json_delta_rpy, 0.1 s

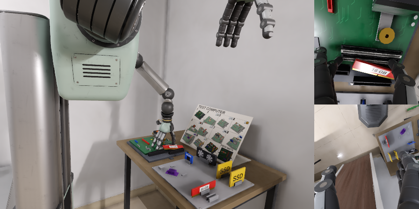R 385 -143 573, 0 0 -100, 0 100 0, 126, tips 0 -75 145, 23 74 147, 0 74 147, -23 74 147. L 391 502 40, 4 5 -100, 92 39 6, 100, tips 0 58 150, 23 -87 141, 0 -60 150, -23 -86 142. Base. Camera 91 -561 482, 21 96 -18, 98 -20 5

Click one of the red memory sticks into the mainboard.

{"right": {"position": {"x": -0.7, "y": -0.7, "z": 0.1}}, "left": {"position": {"x": -0.4, "y": -0.5, "z": 0.5}, "grip": 0.21, "thumb": {"thumb_x": 0.0, "thumb_y": -2.2, "thumb_z": -1.9}, "middle": {"middle_x": 0.0, "middle_y": 1.6, "middle_z": -1.5}}}
